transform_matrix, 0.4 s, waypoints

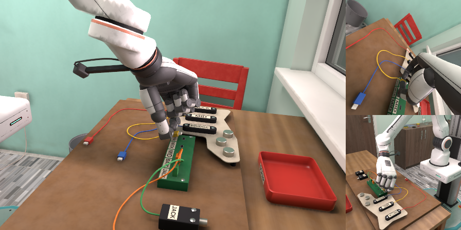R 623 64 806, 34 -4 -94, 13 99 1, 0, tips 25 51 155, 26 80 157, 9 64 91, -14 60 81, -31 59 74. Base. Camera 691 -515 1106, -12 91 -40, 99 15 6
matrix: -0.932 0.135 0.337 0.623 0.129 0.991 -0.038 0.064 -0.339 0.008 -0.941 0.806; gripper: 0.000; thumb: 0.025 0.051 0.155; index: 0.026 0.080 0.157; middle: 0.009 0.064 0.091; ring: -0.014 0.060 0.081; little: -0.031 0.059 0.074
base: 0.000 0.000 0.000

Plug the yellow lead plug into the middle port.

matrix: -0.932 0.134 0.336 0.622 0.129 0.991 -0.038 0.064 -0.338 0.008 -0.941 0.802; gripper: 0.001; thumb: 0.026 0.055 0.153; index: 0.027 0.076 0.155; little: -0.030 0.058 0.074
